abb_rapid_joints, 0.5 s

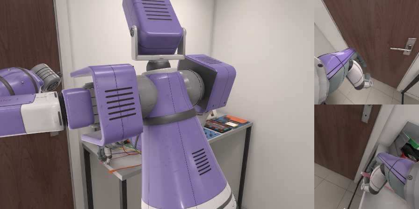R joints 30 12 -34 100 6 -68 42, 469 -15 845, -2 24 -97, 100 0 -2, 8, tips 18 30 106, 18 62 107, 7 44 66, -10 42 58. L joints 93 76 -68 140 54 -93 111, 420 262 1132, 24 -25 -94, -71 -71 0, 12, tips 18 -28 106, 18 -66 108, 6 -44 74, -10 -40 66. Torso joints 504. Base. Camera -469 435 1428, 74 -62 -27, -64 -77 1
T_ROB_R: MoveAbsJ [29.8,12.0,-34.2,100.2,6.4,-68.5,42.1], vmax, fine, tool0;
T_ROB_R: g_MoveTo 7.6;
T_ROB_R: Set_thumb [17.7,30.4,106.0];
T_ROB_R: Set_index [18.1,61.7,107.1];
T_ROB_R: Set_middle [6.7,44.3,65.7];
T_ROB_R: Set_ring [-10.1,41.9,58.0];
T_ROB_L: MoveAbsJ [92.5,75.5,-67.9,139.5,54.2,-92.5,111.3], vmax, fine, tool0;
T_ROB_L: g_MoveTo 12.1;
T_ROB_L: Set_thumb [17.7,-27.7,106.0];
T_ROB_L: Set_index [17.5,-65.9,108.1];
T_ROB_L: Set_middle [6.4,-43.6,73.9];
T_ROB_L: Set_ring [-10.1,-39.9,65.7];
Set_torso [504.2];
Set_base [0.0,0.0,0.0];

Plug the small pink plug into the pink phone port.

T_ROB_R: MoveAbsJ [29.8,12.7,-34.8,99.6,6.3,-67.5,43.2], vmax, fine, tool0;
T_ROB_R: g_MoveTo 7.9;
T_ROB_R: Set_thumb [17.7,30.2,106.0];
T_ROB_R: Set_index [17.3,62.9,107.7];
T_ROB_R: Set_middle [6.7,43.7,73.8];
T_ROB_R: Set_ring [-10.1,40.0,65.6];
T_ROB_L: g_MoveTo 12.5;
T_ROB_L: Set_thumb [17.8,-27.3,106.7];
T_ROB_L: Set_index [17.5,-66.1,107.4];
T_ROB_L: Set_middle [6.4,-43.8,74.1];
T_ROB_L: Set_ring [-10.1,-39.9,65.8];
Set_base [0.3,0.0,0.0];
